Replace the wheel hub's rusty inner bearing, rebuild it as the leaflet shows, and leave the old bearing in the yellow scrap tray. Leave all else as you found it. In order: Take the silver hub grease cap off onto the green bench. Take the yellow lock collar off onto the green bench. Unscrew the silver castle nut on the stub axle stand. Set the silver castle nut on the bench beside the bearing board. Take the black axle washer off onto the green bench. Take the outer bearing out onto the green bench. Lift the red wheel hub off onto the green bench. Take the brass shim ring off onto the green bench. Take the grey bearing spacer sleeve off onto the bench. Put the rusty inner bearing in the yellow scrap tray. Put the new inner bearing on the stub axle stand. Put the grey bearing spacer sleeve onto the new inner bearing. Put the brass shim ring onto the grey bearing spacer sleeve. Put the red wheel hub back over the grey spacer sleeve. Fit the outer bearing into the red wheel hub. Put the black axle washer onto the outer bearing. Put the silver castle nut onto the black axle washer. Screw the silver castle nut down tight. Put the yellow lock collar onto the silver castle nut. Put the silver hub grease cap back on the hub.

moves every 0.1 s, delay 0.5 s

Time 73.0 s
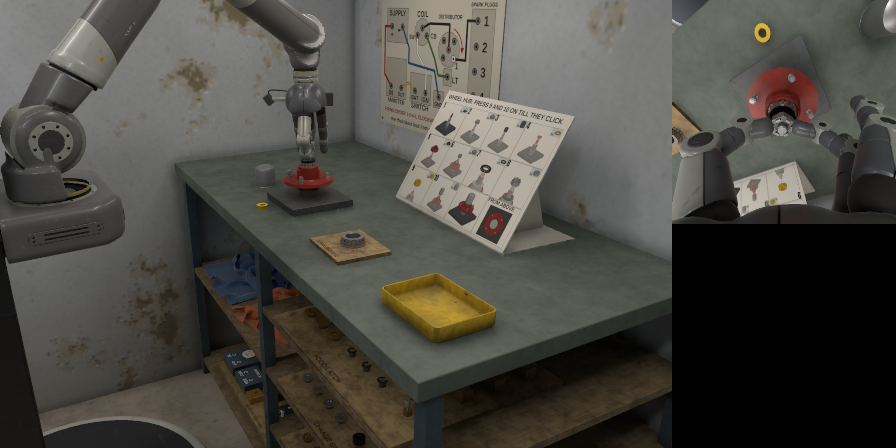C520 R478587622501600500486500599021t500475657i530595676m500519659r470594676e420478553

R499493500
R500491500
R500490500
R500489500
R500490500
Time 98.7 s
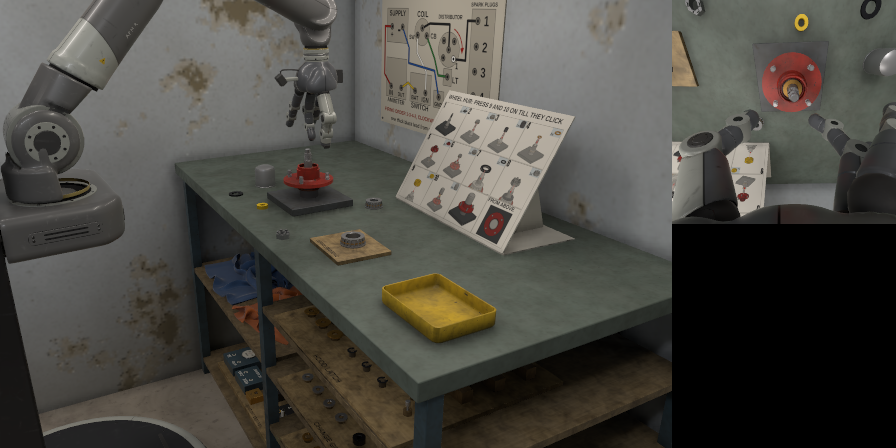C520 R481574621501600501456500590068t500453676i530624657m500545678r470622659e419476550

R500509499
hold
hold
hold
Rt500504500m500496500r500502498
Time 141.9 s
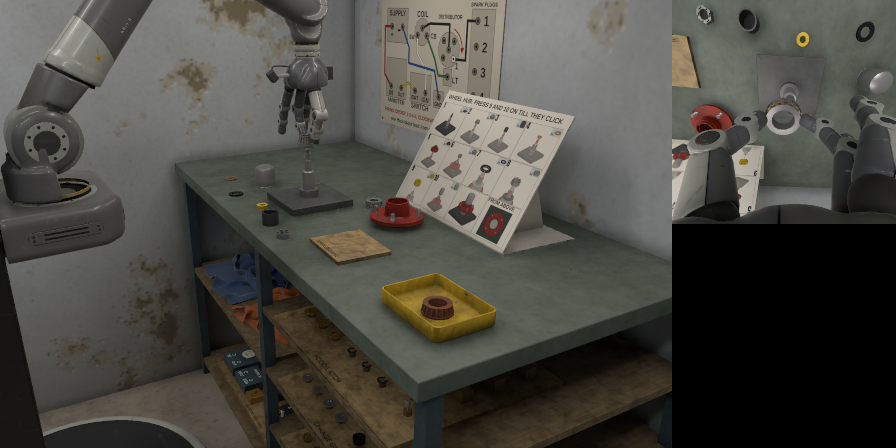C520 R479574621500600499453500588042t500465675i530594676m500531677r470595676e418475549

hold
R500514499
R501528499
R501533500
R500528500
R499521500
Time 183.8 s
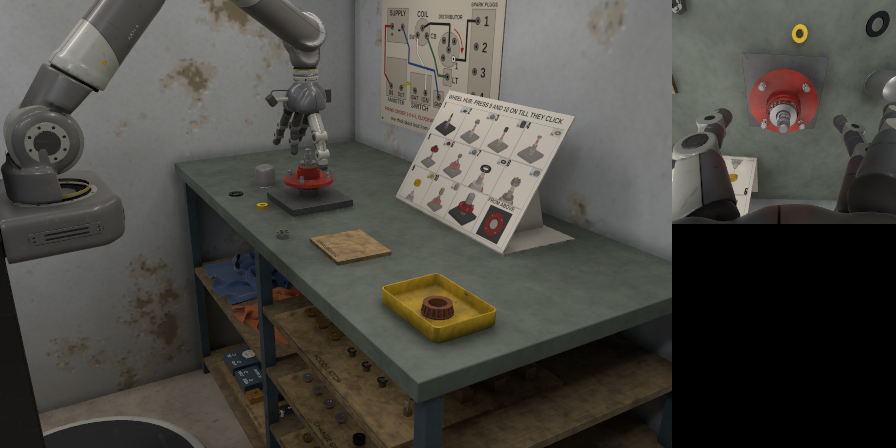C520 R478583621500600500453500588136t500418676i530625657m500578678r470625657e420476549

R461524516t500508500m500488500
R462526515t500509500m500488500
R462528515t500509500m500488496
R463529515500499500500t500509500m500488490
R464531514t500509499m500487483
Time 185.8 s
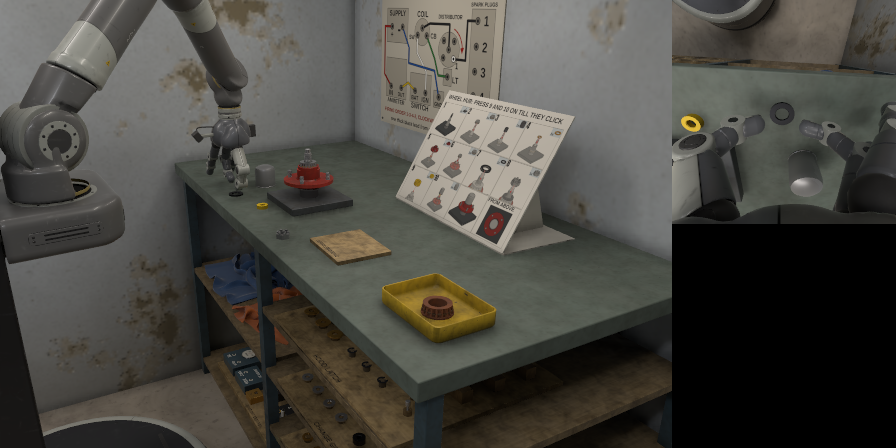C520 R428611642500600500453500588043t500464660i530624657m500531660r470620661e410480567

R500508500i500503497
R500503500i500503497r500501499
Ri500504496m500501501
Ri500503497
Ri500504496m500501501
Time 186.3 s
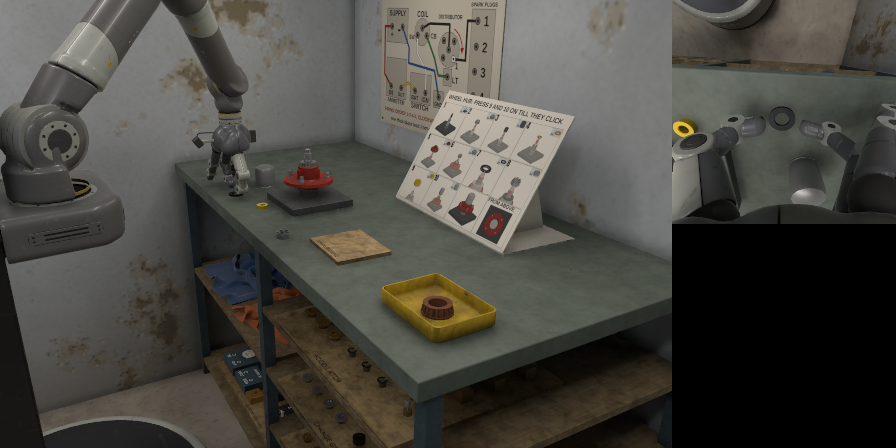C520 R428616641500600500453500588041t500465658i530621660m500530659r470623659e411482569

Rt500506500m500496500
hold
Rm500496500
Rt500504500m500496500
Ri500504497m500496500
Rm500496500
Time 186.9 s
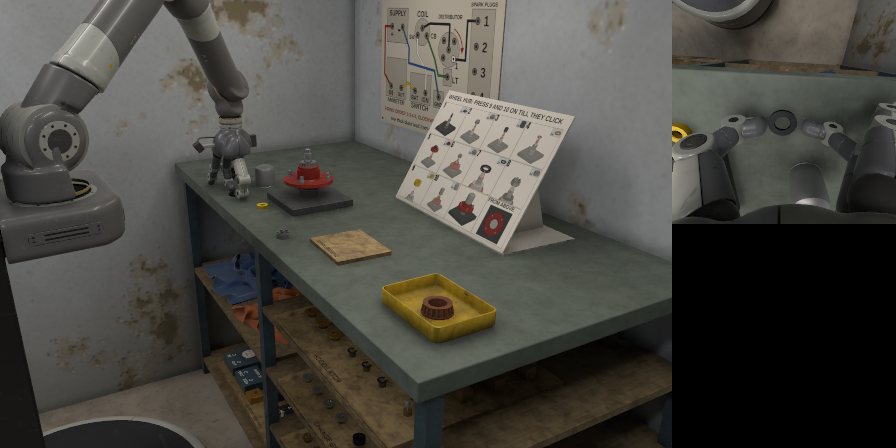C520 R428617641500600500453500588042t500466658i530621660m500531660r470625657e411483569

Rt500499500m500499500
Rt500500499i500498501m500496499r500496504
Rt500501499i500493506m500496498r500493506
Rt500503499i500493506m500495498r500493506
R500499500i500492506m500496499r500492506
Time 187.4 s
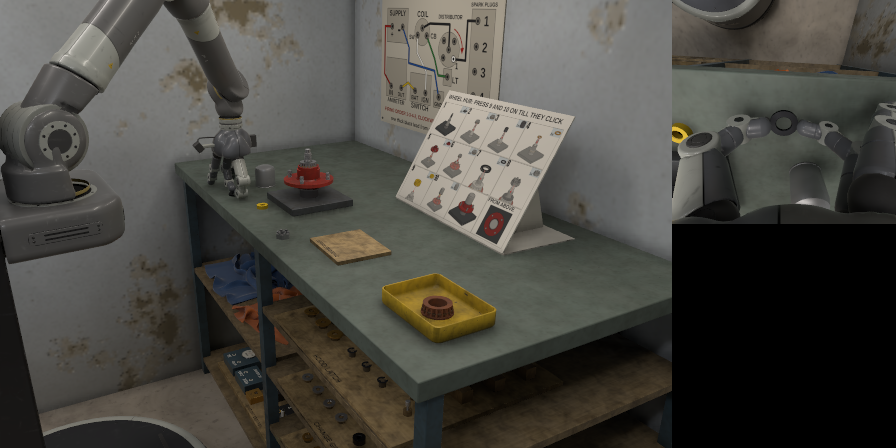C520 R428617641500600500453500588031t500472658i530622660m500526660r470625657e411483569

R500497500i500492506r500492506
R500494500i500492506m500496499r500492506
R500493499i500492505m500495499r500492505
R500493500t500503499i500492505r500492505
R501492500i500493504r500494504
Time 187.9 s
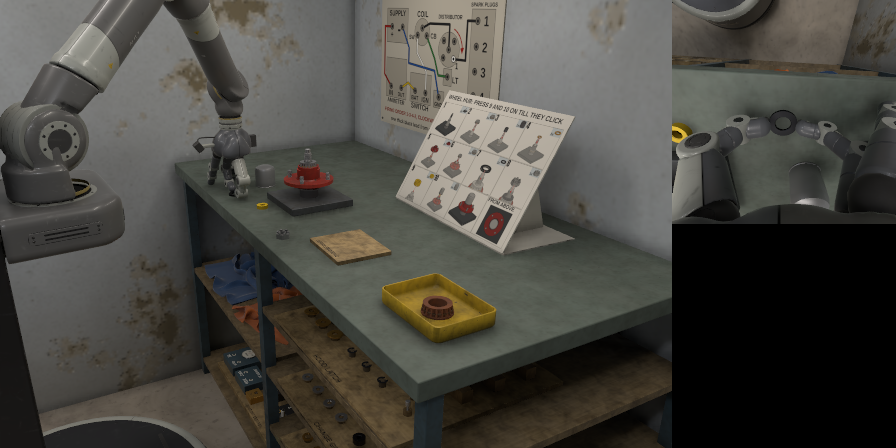C520 R428617641500600500452500588030t500471658i530619662m500525659r470620662e411483569

R501492500t500504499i500493504m500495498r500493504
R500496500
hold
Ri500498501r500497501
hold
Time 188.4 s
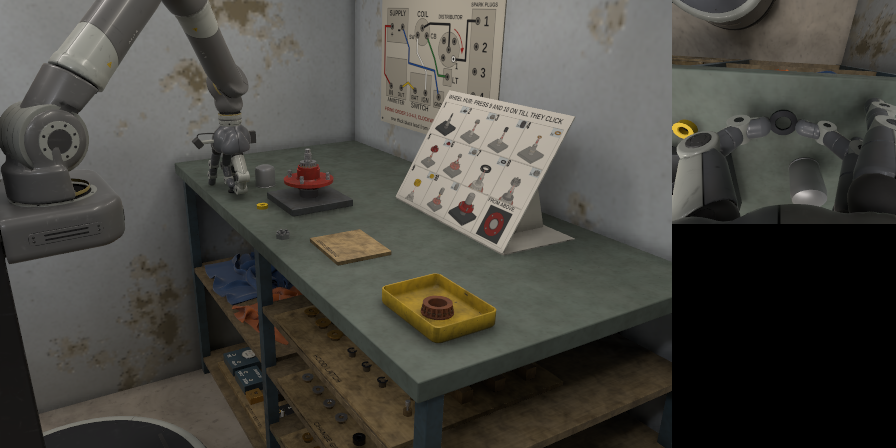C520 R428614641500600500452500588030t500472658i530607670m500525660r470607670e410481568

R501494499t500507497i500502499m500490495r500502499
R503485499t500509496m500486494r500504498
R509474497t500510495i500503498m500485493
R518466493m500484492
R526463489t500511495m500483492
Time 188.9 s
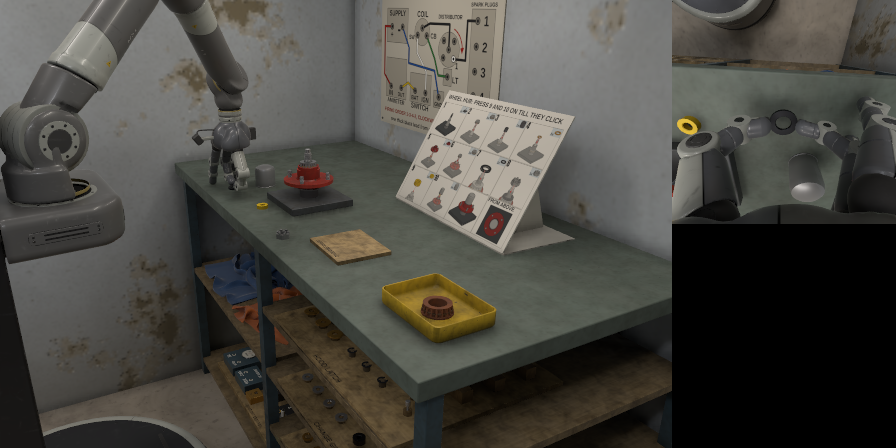C520 R428613641500600500453500588030t500472658i530601673m500525660r470600674e410481567

R531463487i500499500
R533465487t500512494i500499501m500482491r500499500
R535467486
R537469486t500513493i500498501m500481490r500498501
R538471485
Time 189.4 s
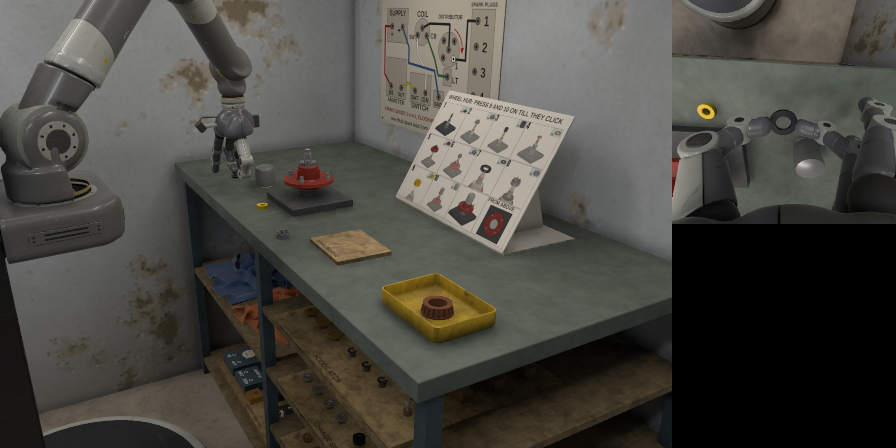C520 R434600639500600500452500588029t500472658i530604672m500525660r470603672e409475560

R539474485t500514493i500497502m500479489r500497502
R541477484
R542486483t500515493i500497502m500478489r500497502
R541499483t500515492i500496501m500477488r500497502
R532511487
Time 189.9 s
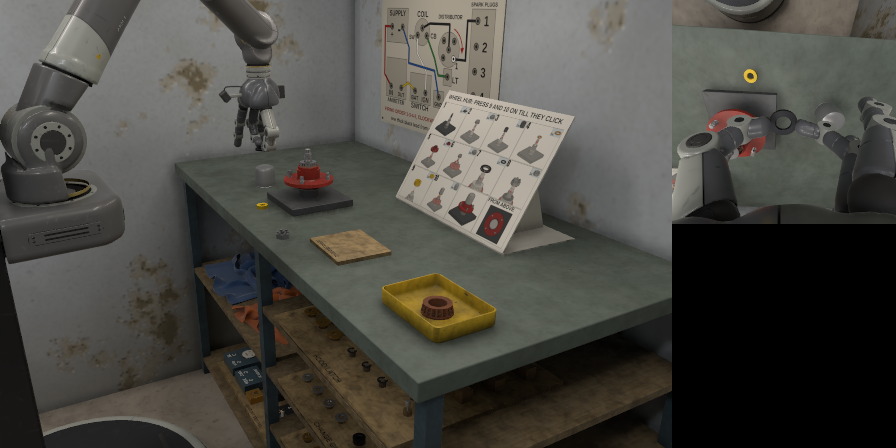C520 R453582632500600501452500588029t500472658i530602673m500525660r470602672e411472551

R517519494t500516492i500497501r500497501
R506517498
R501508500
hold
hold
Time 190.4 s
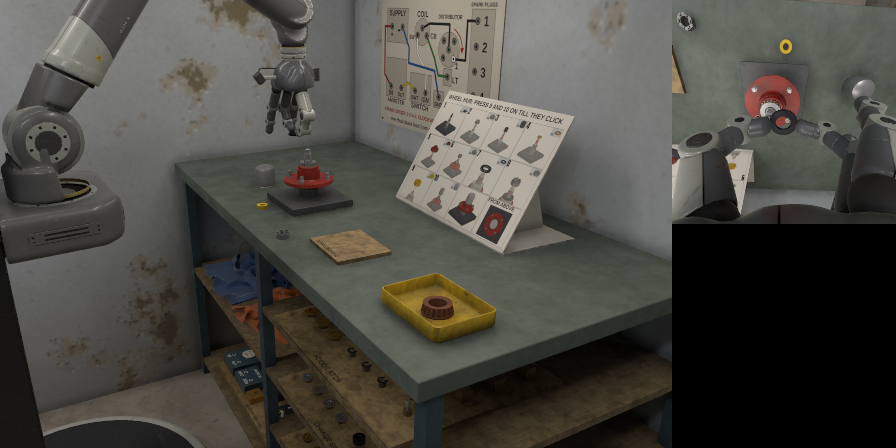C520 R475575623500600500452500588029t500472659i530597675m500525660r470598675e418475549

R500507499
R500514498
R501516498
R500513499
R500511500
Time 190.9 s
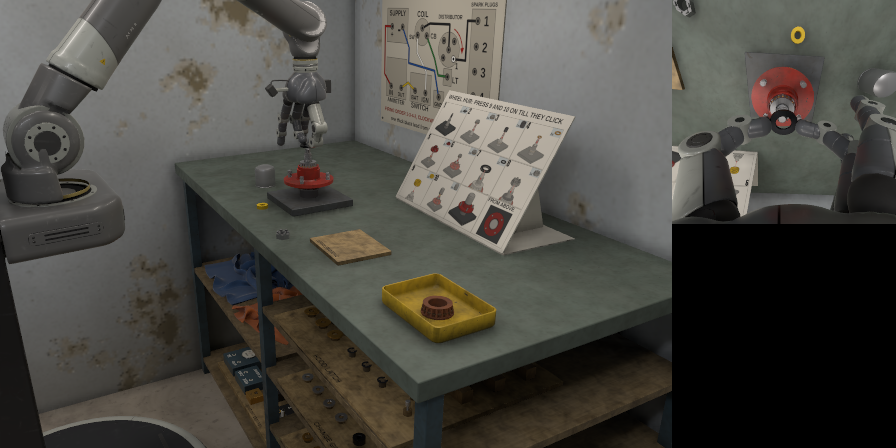C520 R478580622500600500452500588029t500472659i530595676m500525660r470595676e420477550

R500509500
R500507500
R500505500
hold
hold
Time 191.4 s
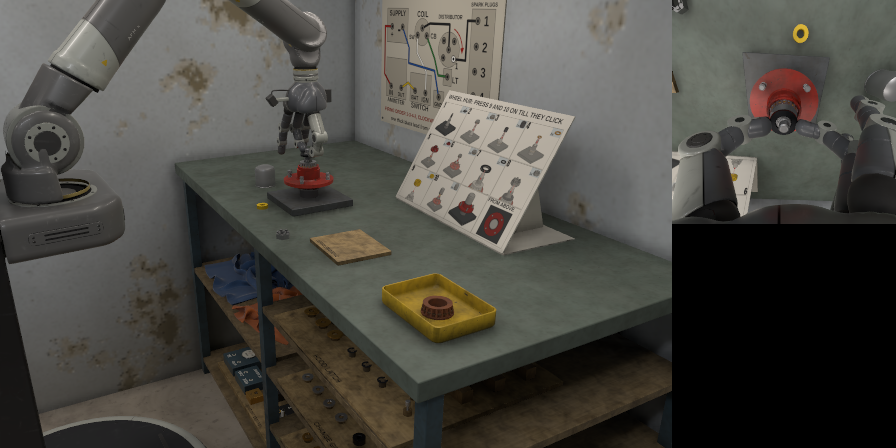C520 R478587621500600500452500588029t500472659i530595676m500525660r470595676e422478551

Rt500512494m500482491r500499500
Rt500504498m500493497r500499500
Rt500499500m500501500r500501500
Rt500498500m500502500r500501500
Rt500496500m500504500
Rt500495500m500505500
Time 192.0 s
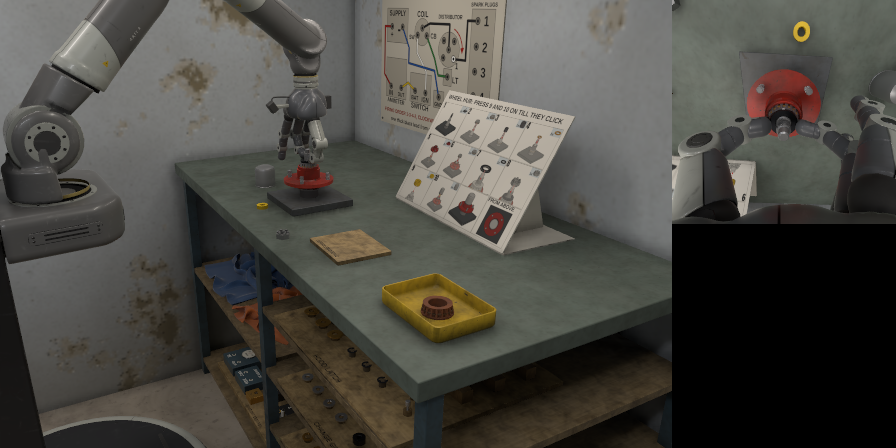C520 R478590621500600500452500588030t500472659i530595676m500525660r470596676e423479551

Ri500514493m500504500r500514492
Ri500517491r500517491
R500500500i500516490r500516490
Ri500516489r500515489
R500498500i500513490r500512490
R500488500i500509493r500509493
R500476499i500503497r500505496
R499463497t500501499i500504496r500503498
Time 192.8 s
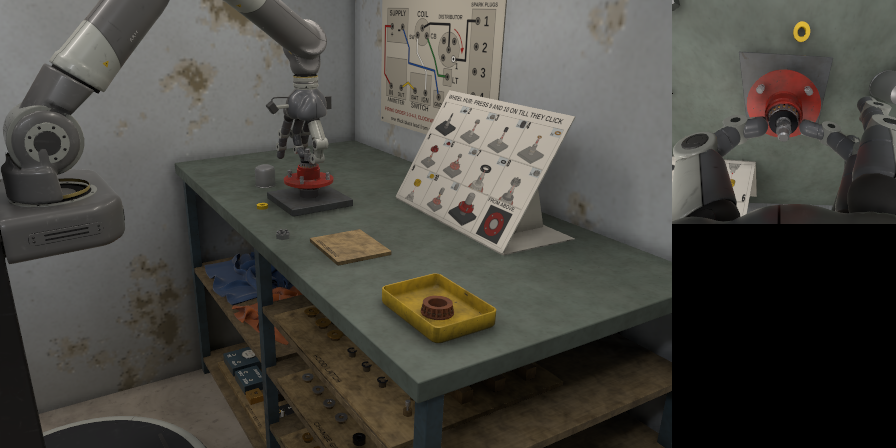C520 R478590621500600500452500588039t500467658i530609669m500530660r470609669e423479551

R498457492
R495468476i500505496
R492485458i500503497
R491501449i500503497
R490511449i500501499
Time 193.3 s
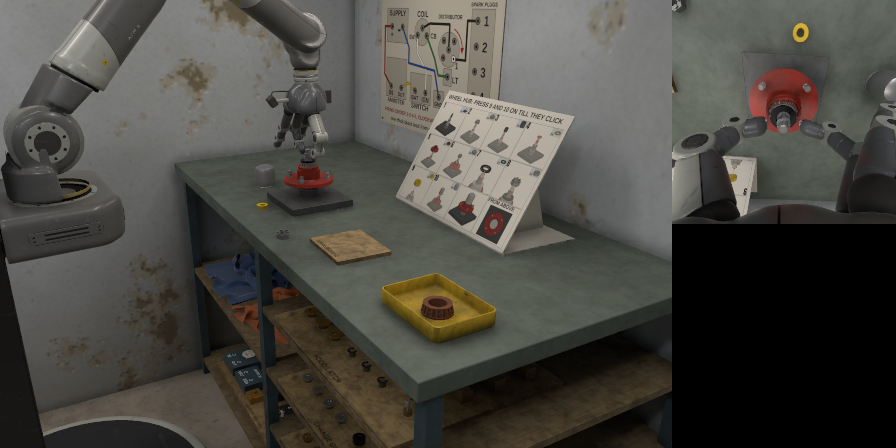C520 R478583621500600500452500588040t500467658i530621660m500530660r470624657e420476549

R490518450
R490520451
R491524453
R492527455
R492532457
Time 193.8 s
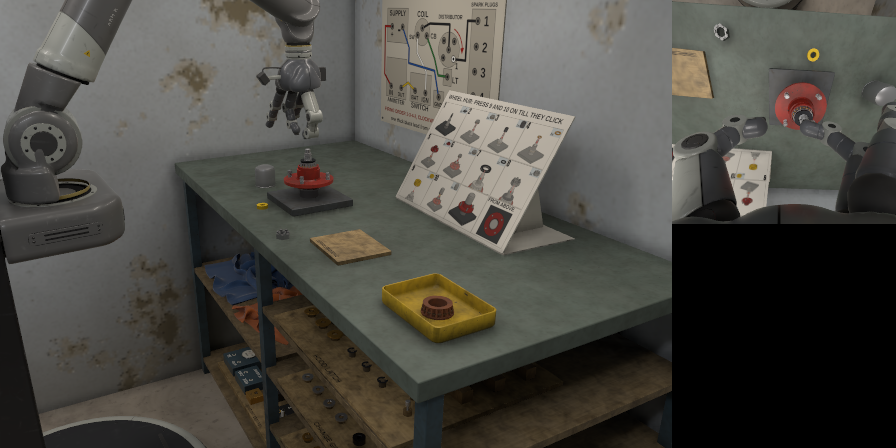C520 R475572605501600501452500588040t500467658i530624657m500530660r470625657e411467539

R492535461
R493538468
R495540476
R497535485
R499525494
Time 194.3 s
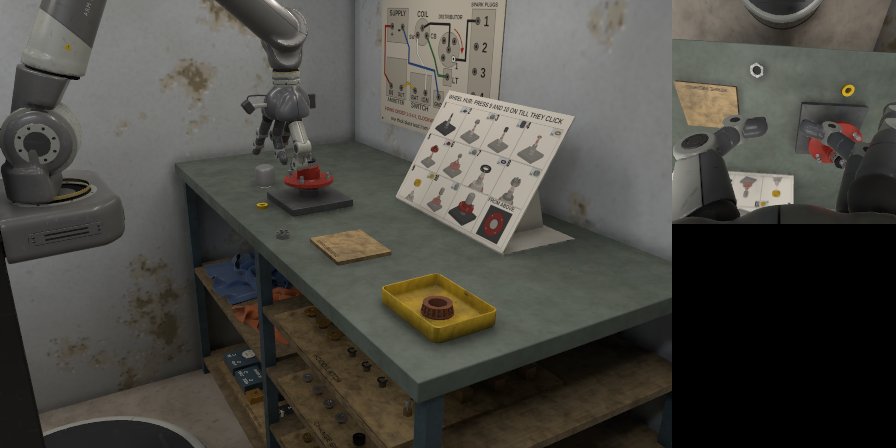C520 R470584579500600500452500588040t500467658i530625657m500530660r470625657e404462529

R499512498
hold
R500500500
hold
hold
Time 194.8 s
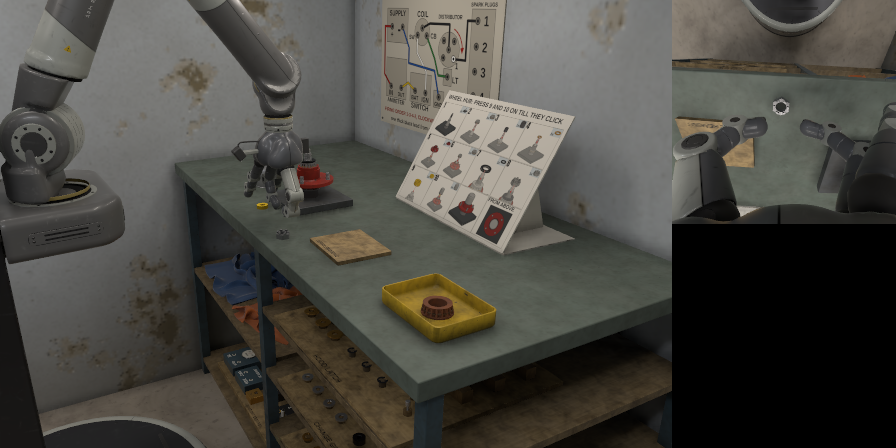C520 R467606563500600500453500588040t500467658i530625657m500530660r470625657e411465527

hold
R500512500t500502500i500499501m500498499
R500523500t500504499i500495504m500493498r500497502
R500523501t500502500i500499501m500497499r500499500
R500515500t500500501i500501499m500501501r500501499
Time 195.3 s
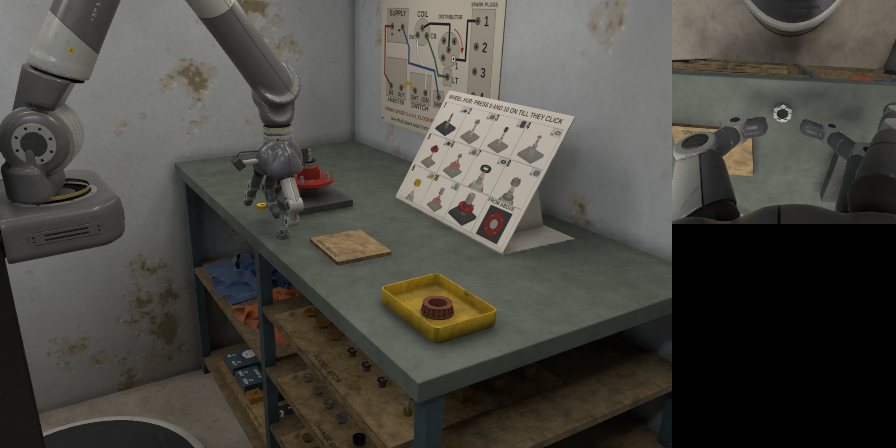C520 R467608563500600500453500588040t500467658i530625657m500530660r470625657e412465527

R500507500
Rt500499500
hold
hold
Rt500505500m500496500
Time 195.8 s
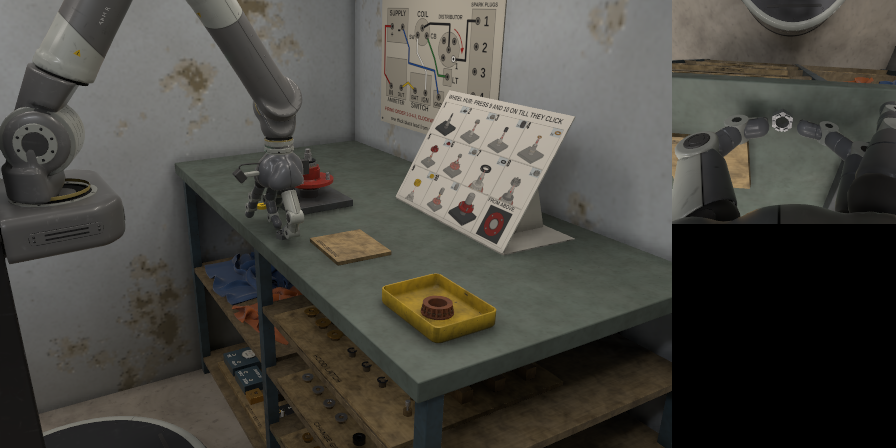C520 R467616563500600500452500588033t500470657i530623659m500526659r470623658e418469530

Rt500506500m500495500
Rm500495500
Rm500495500
Rt500502500m500495500
Rt500503500m500495500
Rt500500499m500498499r500499501
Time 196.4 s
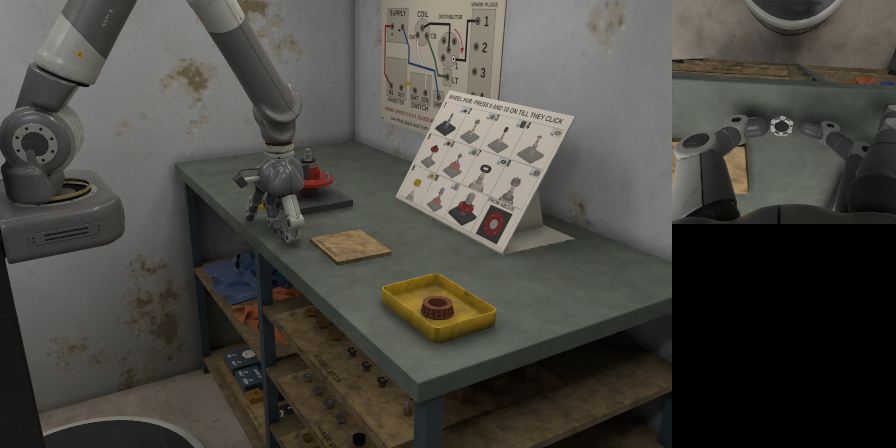C520 R467617563500600500453500588033t500471658i530624657m500527660r470625657e418469530

Rt500503498i500495504m500493496r500494505
Rt500506496i500493506m500488493r500493506
Ri500492506m500488494r500492506
Rt500508497i500492506m500487495r500492506
R500500499i500492506r500492506
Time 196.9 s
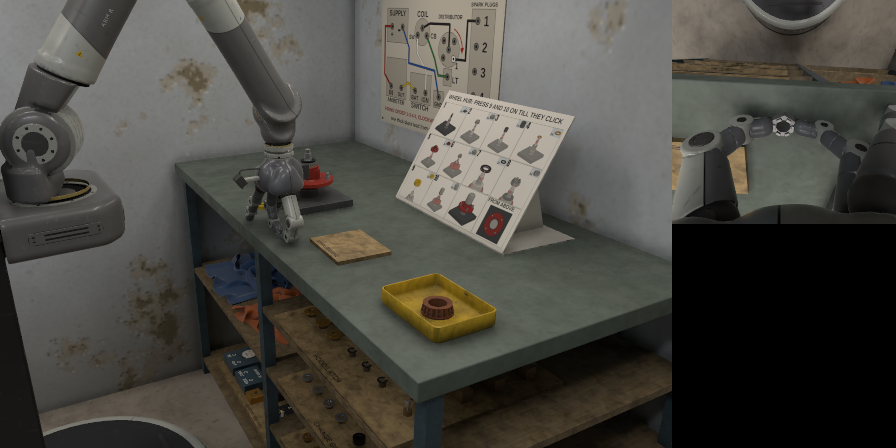C520 R467617563500600500453500588024t500475658i530624657m500522661r470625657e418469530

Ri500492506r500492506
R500498499i500492505r500492505
R500494500i500492505r500492505
R501486503499496500500t500508496i500492505r500492505
R501478507499491500500i500492505r500492505
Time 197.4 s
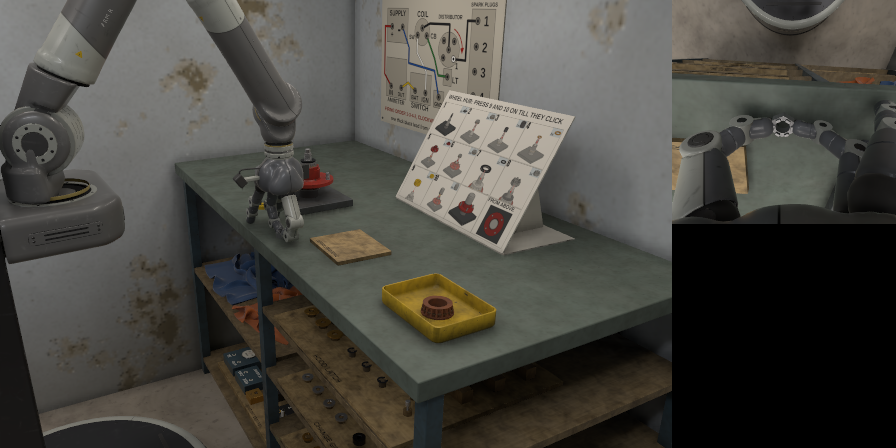C520 R467617563500600501452500588021t500475657i530617663m500520659r470617663e418469530

R503472513499486500500i500492505r500492505
R504468520500483500500i500492504r500492504
R505469525500483500500i500492504r500493504
R506470527500483500500
R506472528500482500500i500496502r500496502
